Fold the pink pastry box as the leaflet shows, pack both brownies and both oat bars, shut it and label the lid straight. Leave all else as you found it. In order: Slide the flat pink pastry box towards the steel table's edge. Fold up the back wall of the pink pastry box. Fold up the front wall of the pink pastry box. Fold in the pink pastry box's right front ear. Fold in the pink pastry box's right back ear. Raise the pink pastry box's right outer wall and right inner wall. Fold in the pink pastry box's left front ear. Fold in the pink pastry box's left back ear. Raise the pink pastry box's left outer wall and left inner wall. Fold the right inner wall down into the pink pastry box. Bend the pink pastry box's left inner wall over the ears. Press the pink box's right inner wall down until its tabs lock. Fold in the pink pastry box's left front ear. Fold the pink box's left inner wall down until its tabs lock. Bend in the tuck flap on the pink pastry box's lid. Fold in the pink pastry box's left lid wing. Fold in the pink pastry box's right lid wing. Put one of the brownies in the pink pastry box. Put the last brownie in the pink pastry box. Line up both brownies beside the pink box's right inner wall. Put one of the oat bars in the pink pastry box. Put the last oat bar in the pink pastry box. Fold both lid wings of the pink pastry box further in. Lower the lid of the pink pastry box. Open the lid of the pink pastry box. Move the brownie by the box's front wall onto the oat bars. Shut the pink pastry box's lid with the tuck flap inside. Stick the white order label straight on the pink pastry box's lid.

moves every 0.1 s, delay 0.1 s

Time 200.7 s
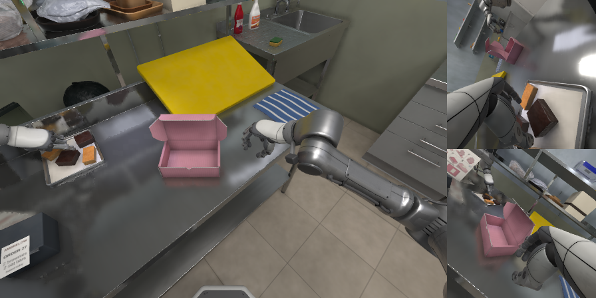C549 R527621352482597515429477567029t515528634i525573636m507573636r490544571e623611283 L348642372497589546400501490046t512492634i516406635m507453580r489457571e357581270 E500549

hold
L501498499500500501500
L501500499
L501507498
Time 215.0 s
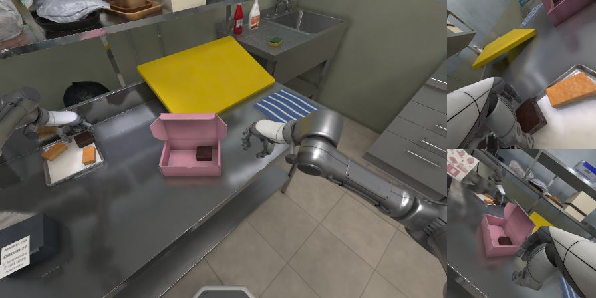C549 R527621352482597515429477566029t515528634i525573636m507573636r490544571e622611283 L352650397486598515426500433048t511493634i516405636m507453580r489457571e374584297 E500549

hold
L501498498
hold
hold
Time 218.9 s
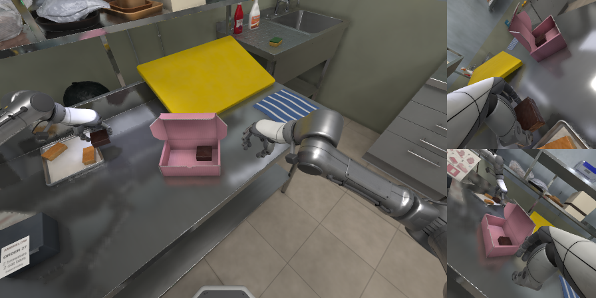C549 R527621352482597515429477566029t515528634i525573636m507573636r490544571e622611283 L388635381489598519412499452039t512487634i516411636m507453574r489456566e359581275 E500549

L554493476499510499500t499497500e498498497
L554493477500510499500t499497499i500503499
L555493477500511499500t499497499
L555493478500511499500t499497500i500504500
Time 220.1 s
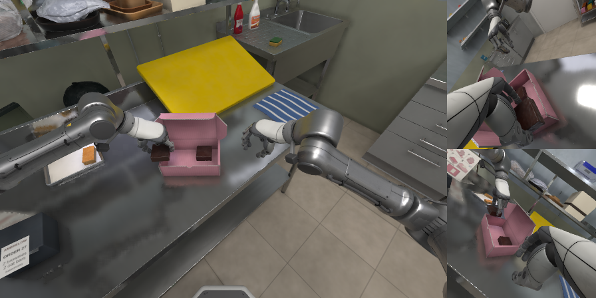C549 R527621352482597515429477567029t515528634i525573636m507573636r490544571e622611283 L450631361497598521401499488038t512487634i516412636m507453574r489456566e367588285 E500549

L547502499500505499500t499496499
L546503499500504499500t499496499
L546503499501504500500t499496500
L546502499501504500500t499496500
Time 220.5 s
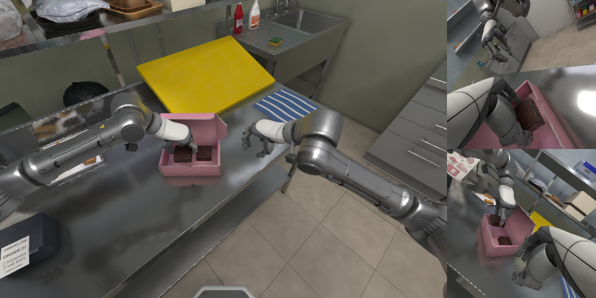C549 R527621352482597515429477567029t515528634i525573636m507573636r490544571e622611283 L469633361499598521400500494038t512487634i516412636m507453574r489456566e377594295 E500549

L543502499500504500500t499496500
L527501499500503499500t499496500
L510500499t499496500i501504500
Lt498497500
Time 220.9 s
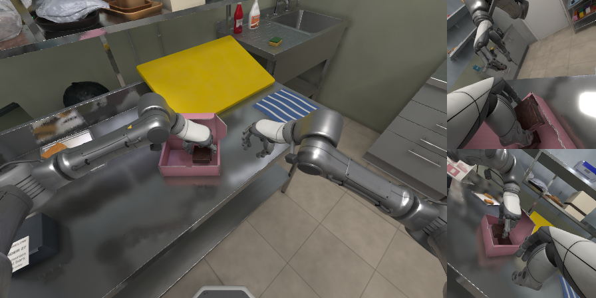C549 R526621352482597515429477567029t515528634i525573636m507573636r490544571e621611283 L483634360499598521400500499038t512487634i516412636m507453574r489456566e388598303 E500549

Lt498496499
Lt498496499
Lt498496499
L500504502t498496500
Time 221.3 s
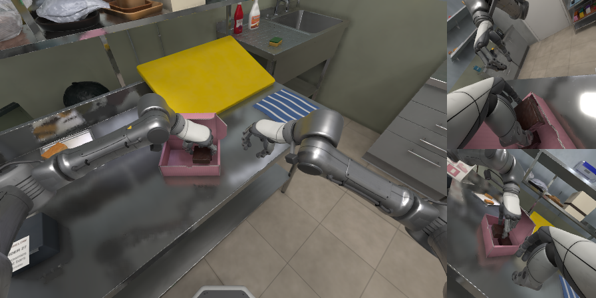C549 R527621352482597515429477566029t515528634i525573636m507573636r490544571e622611283 L483634360500598521400500499038t512487634i517412636m507453574r489456566e388599303 E500549

L499514506t498496500
L499520506t499496500
L500519500t499496500
L500516495t499496500
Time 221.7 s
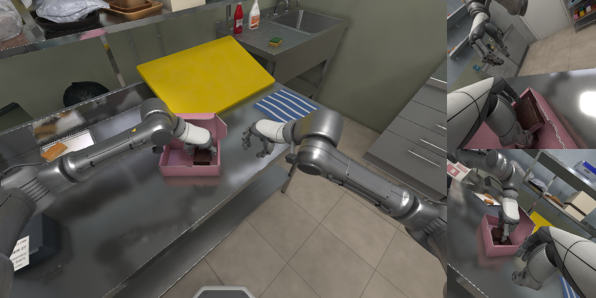C549 R527621352482597515429477567029t515528634i525573636m507573636r490544571e622611283 L483640363500598521400500499038t512487634i517412636m507453574r489456566e389600302 E500549

L500515494t499496500
L500516495t499496499
L500517497t499496499
L499517499t499496500
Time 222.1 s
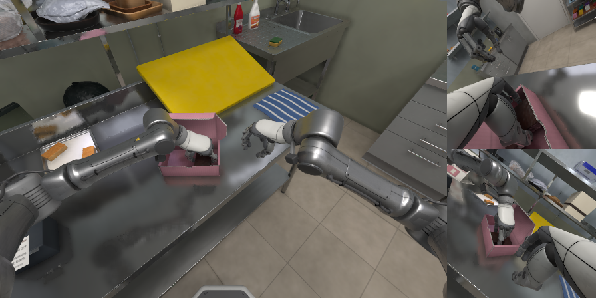C549 R527621352482597515429477566029t515528634i525573636m507573636r490544571e622611283 L483647361500598521400500499038t512487634i517412636m507453574r489456566e390604300 E500549

L500514500t498497500
L500508502t499496500
L500504506t499496500
L500501506t499496500
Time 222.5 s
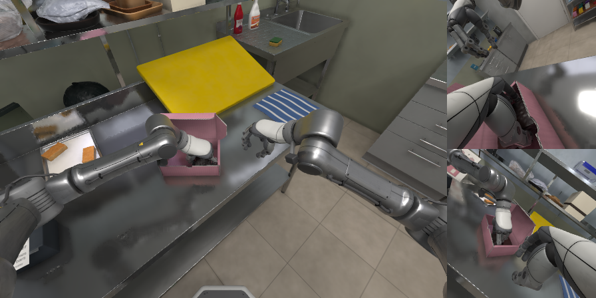C549 R527621352482597515429477566029t515528634i525573636m507573636r490544571e622611283 L483652362500598521400500499038t512487634i517412636m507453574r489456566e391606299 E500549

Lt499496500
Lt499496500
Lt499496500
Lt499496500
Lt499496500
Lt499496500
L499500498t499496500
L499501496t499496500
L500503497t499496500
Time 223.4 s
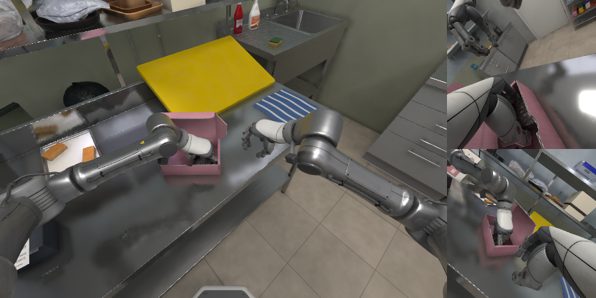C549 R527621352482597515429477566029t515528634i525573636m507573636r490544571e622611283 L483652363500598521400500499038t512487634i517412636m507453574r489456566e391606299 E500549

L500505498t499496500
L500506498t499496500
L500506499t499496499
L500504502t499496499
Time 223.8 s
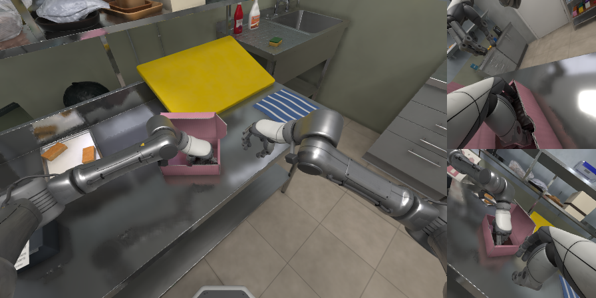C549 R527621352482597515429477566029t515528634i525573636m507573636r490544571e622611283 L483653362500598521400500499038t512487634i517412636m507453574r489456566e391607298 E500549

L499503504t499496500
L499502504t499496500
L499502503t499495500
Lt500495500
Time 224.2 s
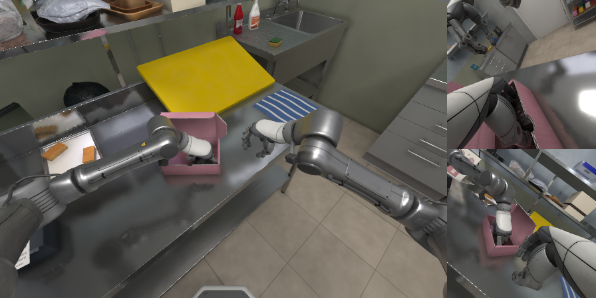C549 R527621353482597515429477566029t515528634i525573636m507573636r490544571e622611284 L483654364501598522400501499039t512488634i517412636m507453574r489456566e392607299 E500549

Lt500495500
Lt500495500
Lt500495500
Lt500495500
R499499500
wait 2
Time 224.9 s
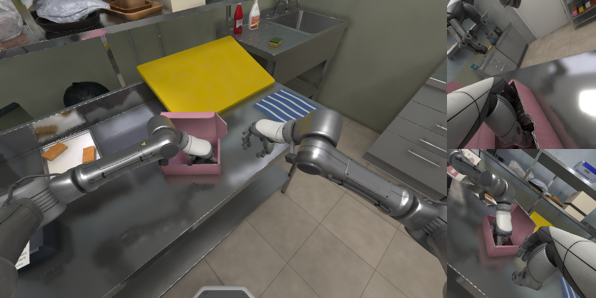C549 R526621353482597515429477566029t515528634i525573636m507573636r490544571e622611284 L483654364501598522400501499039t512488634i517412636m507453574r489456566e392607299 E500549

hold
L497498500
L494495500
L485495500
L476496499
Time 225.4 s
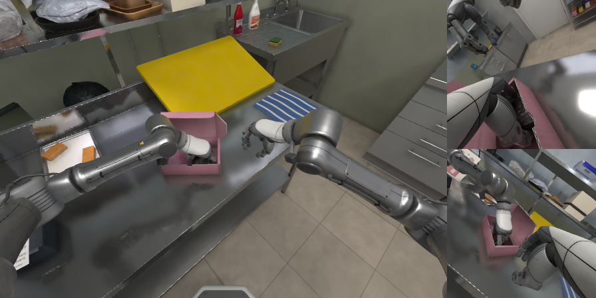C549 R526621352482597515429477567029t515528634i525573636m507573636r490544571e622611283 L480653364500598521400500499039t512487634i517412636m507453574r489456566e389606298 E500549

L471497498
L472498498498500500500
L476500499496500500500
L480501500494500501500
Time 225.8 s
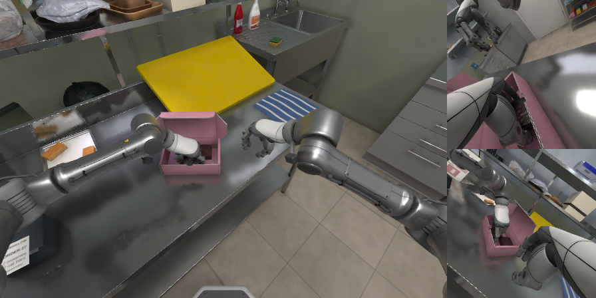C549 R526621352482597515429477566029t515528634i525573636m507573636r490544571e622611283 L470652364500598519400500499038t512487634i517412636m507453574r489456566e383602295 E500549

L487503500492500501500
L493504500491500500500
L498503500493500500500
hold
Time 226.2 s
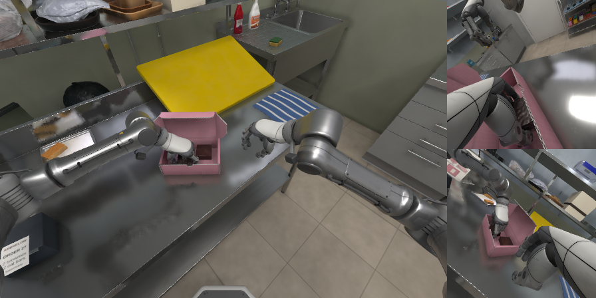C549 R526621352482597515429477567029t515528634i525573636m507573636r490544571e622611283 L466654363500600509400500499038t512487634i517412636m507453574r489456566e382600296 E500549

hold
hold
hold
Lt500497500i500503500
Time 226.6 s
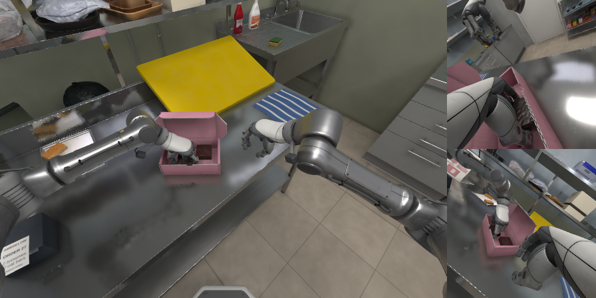C549 R526621352482597515429477566029t515528634i525573636m507573636r490544571e622611283 L466654363500600508400500499038t512487634i517412636m507453574r489456566e383599297 E500549

L500500499t500499500i500501500
Lt500501500i500499500
hold
Lt500501500i500499500
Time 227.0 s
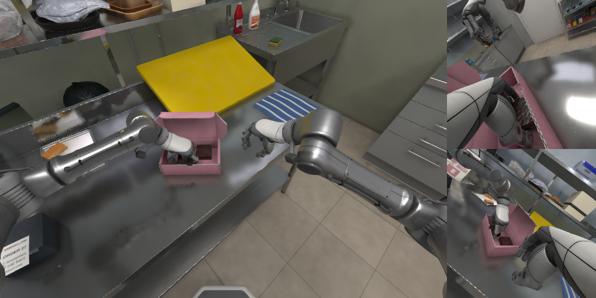C549 R526621352482597515429477566029t515528634i525573636m507573636r490544571e622611283 L466654363500600508400500499040t512488634i517411636m507453574r489456566e383599297 E500549

Lt500501500i500498500
Lt500502500i500497500
hold
Lt500501500
Lt500499500
L500499500501500500500t500499500
L500496500506500500500
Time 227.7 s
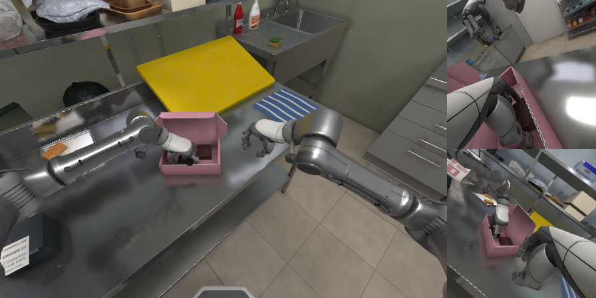C549 R526621352482597515429477566029t515528634i525573636m507573636r490544571e622611283 L466654363500600508400500499043t512490634i517408636m507453574r489456566e383599297 E500549

L500493501510500500500i500499500m500500501r500500501
L500494500508500500500t500501500m500500503r500501502
Lm500500504r500501504
L501499499501500500500m500500504
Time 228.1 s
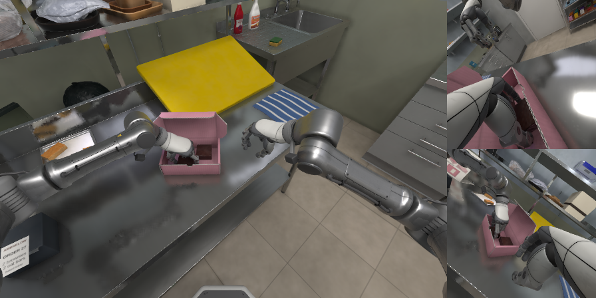C549 R526621352482597515429477566029t515528634i525573636m507573636r490544571e622611283 L466652364500599517400500499043t512490634i517408636m507453575r489456567e381600295 E500549

Lt500501500r500500503
Lt500501500i499499500m500500502
Li499500500
Lt500497500i499503500
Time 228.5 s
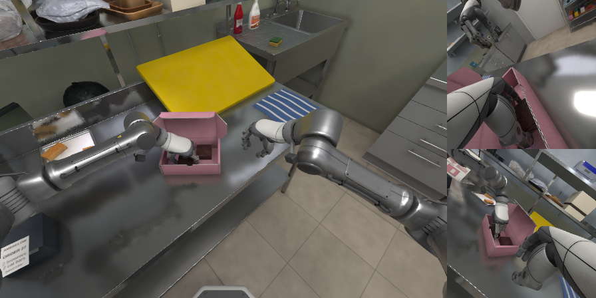C549 R526621352482597515429477566029t515528634i525573636m507573636r490544571e622611283 L466652364500598518400500499043t512490634i516408636m507453580r489457571e381600295 E500549

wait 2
Lt500498500i500503500
Lt500502500
Li501499500
Lt500498500i501502500m500500499r500500499
Lm500500497r500500497
Lt500497500m500500496r500500497
Lt500497500i500503500r500500497
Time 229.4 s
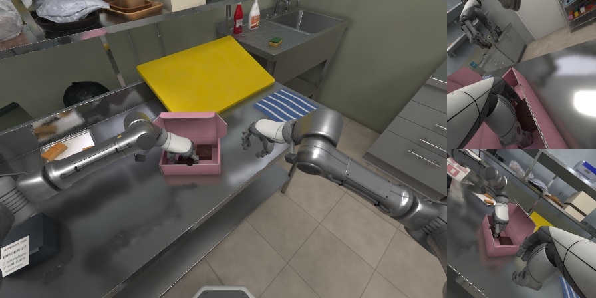C549 R526621352482597515429477566029t515528634i525573636m507573636r490544571e622611283 L466652364500598518400500499040t512489634i516411636m507453579r489457570e381600294 E500549

Lt500497500m500500497r500499498
Lt500497500r500499498
Lt500497500
Lt500497500
Lt500497500i500503500
Lt500497500
Lt500497500
hold
L501498497t499497500
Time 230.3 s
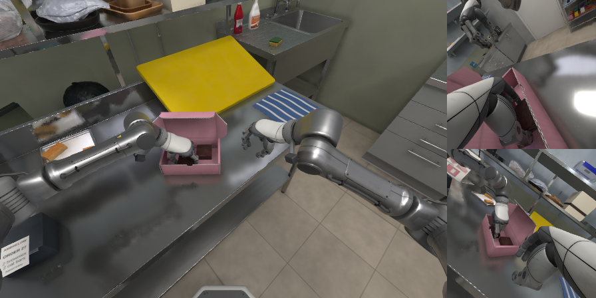C549 R526621352482597515429477566029t515528634i525573636m507573636r490544571e622611283 L466652364500598518400500499039t512488634i516412636m507453574r489456566e381600294 E500549

L503498494t499497500
L508498495
L513498497
L521498499
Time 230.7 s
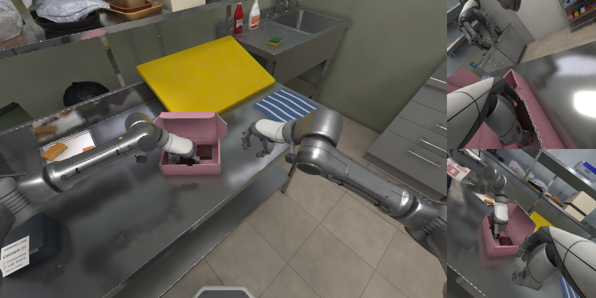C549 R526621352482597515429477566029t515528634i525573636m507573636r490544571e622611283 L468652363500598518400500499039t512488634i516412636m507453574r489456566e382601294 E500549

L528499500t499497499
L532499500t499497499
L530499500t499496499i500503499
L521500501t499496500i500504499
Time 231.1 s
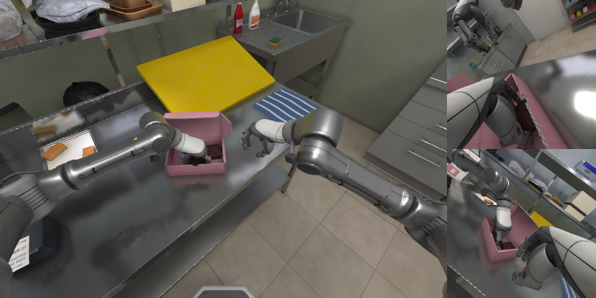C549 R526621352482597515429477567029t515528634i525573636m507573636r490544571e622611283 L479652363500598518400500499039t512488634i516412636m507453574r489456566e388603298 E500549

L510500503t499495500
L503499502t500495500
Lt500495500
L500499499t499495500
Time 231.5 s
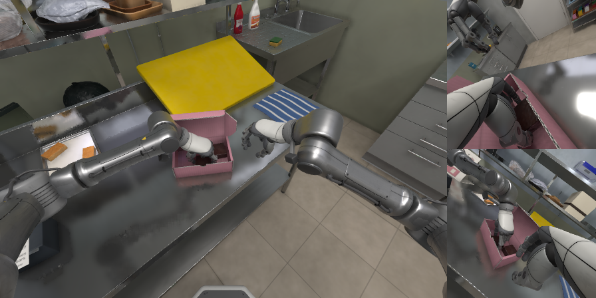C549 R526621352482597515429477566029t515528634i525573636m507573636r490544571e622611283 L483652364500598518400500499038t512488634i516413635m507453574r489456566e392605301 E500549

Lt499495500
R500500499500499500500 Lt499496500
R498504504503493502500 Lt499496500
R495508508507487503500 Lt499495500
R495510511509484504500 Lt499495500i501503500
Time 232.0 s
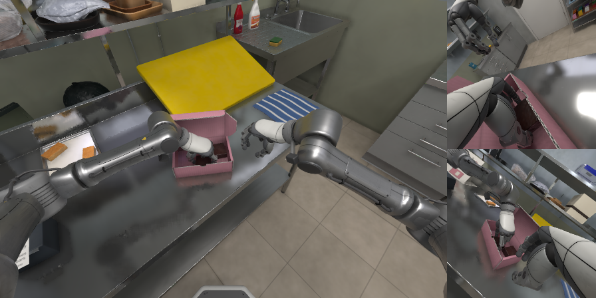C549 R526622354479597516425474561029t515528634i525573636m507573636r490544571e622610283 L483652364500598518400500499038t512488634i516413635m507453574r489456566e392605301 E500549

R495510512509483504500 Lt499495499
R494510512509483504500 Lt499496499
R493511512509483504500 Lt499496500
R493511512509483504500 Lt499496500
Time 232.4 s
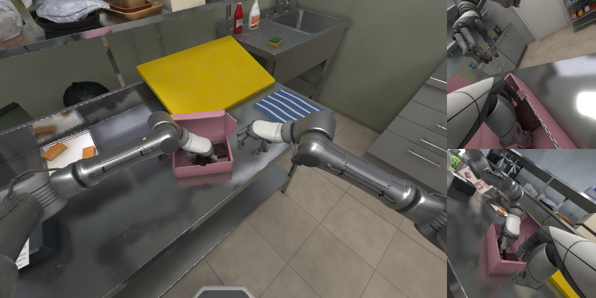C549 R523627359470593522415464538029t515528634i525573636m507573636r490544571e625607284 L483652364500598518400500499038t512488634i517413635m507453574r489456566e392605301 E500549

R493510512509483504500 Lt499496500
R494509512509483504500 Lt499496500
R494510513509483503500 Lt499496500
R493510513510483503500 L499497499t499496500
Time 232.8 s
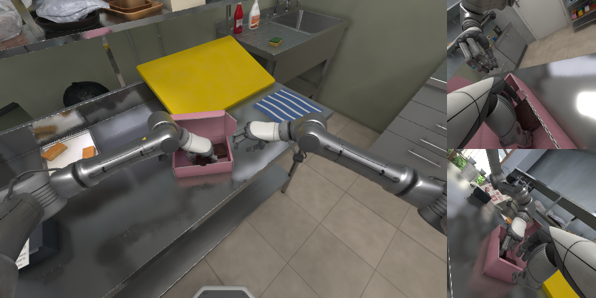C549 R520631365459588525411456511029t515528634i525573636m507573636r490544571e626600289 L483652364500598518400500499038t512488634i517413635m507453574r489456566e392605301 E500549

R491509513510483504500 L498495499500499500500t499495500
R491509512509483504500 L498495497500496500500t499495500
R491509512508483503500 L499498494500493500500t499496500
R493510510507486503500 L499499493500491500500t499496500
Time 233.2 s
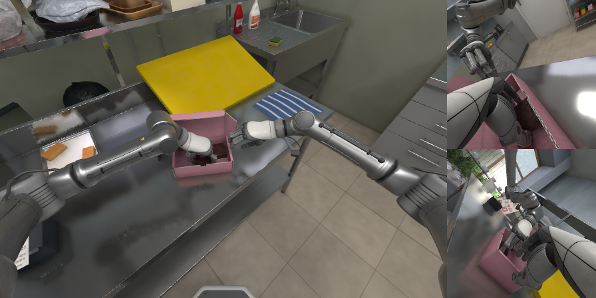C549 R516635370449582525414451484029t515528634i525573636m507573636r490544571e619602295 L483651364499598518400500495038t512487634i517413635m507453574r489456566e391605300 E500549

R494512508506489502500 L499499493500491500500t499496499
R497515504504494501500 Lt499496499
R499515501502497500500 Lt499496500
R500510499 Lt499496500
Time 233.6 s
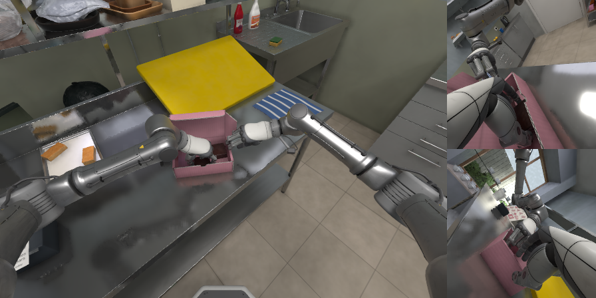C549 R514642374443579524419451469030t515528634i525574636m507573636r490544571e609607299 L482651362497598518401500486038t512488634i517413635m507453574r489456566e391607297 E500549

Lt499496500
Lt499496500
Lt499496500
Lt499496500
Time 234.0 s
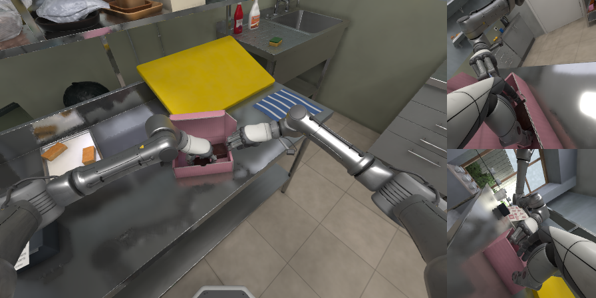C549 R514642374443578524419450468030t515528634i525575636m507573636r490544571e609607300 L482651362497598517401500486038t512488634i517413635m507453574r489456566e391607298 E500549

Ri501497499 L502499498500502500500t499496500
L504499497500503500500t499496499
L506499498500503500500t499495499
Ri501497500 L508499499t499495500i500503500
